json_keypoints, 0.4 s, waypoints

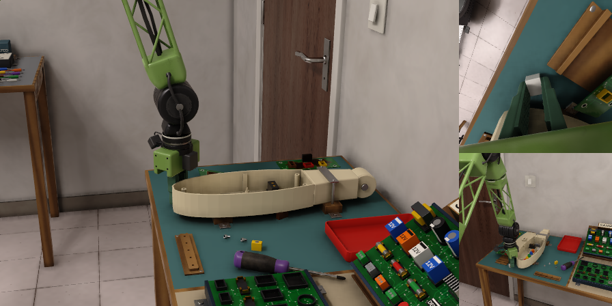R 714 26 802, 0 0 -100, 67 74 0, 19. Base. Camera 583 -1248 1414, 18 92 -36, 98 -19 0
{"arm": {"points": [714.6, 26.1, 921.8, 701.4, 11.8, 801.9, 727.2, 40.4, 801.8]}, "base": [0.0, 0.0, 0.000]}

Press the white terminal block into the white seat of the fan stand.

{"arm": {"points": [715.5, 25.9, 940.8, 708.5, 18.4, 820.9, 722.2, 33.5, 820.8]}}
